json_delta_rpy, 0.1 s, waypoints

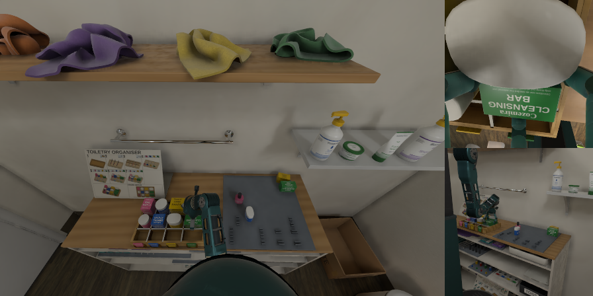R 395 194 69, -4 13 -99, -38 -92 -10, 64, tips 0 -39 152, 32 19 151, -38 22 152. Base. Head 8 44. Camera 111 12 845, 71 10 -69, 14 -99 0

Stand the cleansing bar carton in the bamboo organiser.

{"arm": {"position": {"x": -0.2, "y": -0.1, "z": 0.3}, "grip": 0.48, "thumb": {"thumb_x": 0.0, "thumb_y": -1.0, "thumb_z": 0.5}, "index": {"index_x": 2.6, "index_y": 1.3, "index_z": 0.0}, "middle": {"middle_x": -5.1, "middle_y": 3.2, "middle_z": 0.0}}, "head": {"pan": -0.2, "tilt": 0.0}}
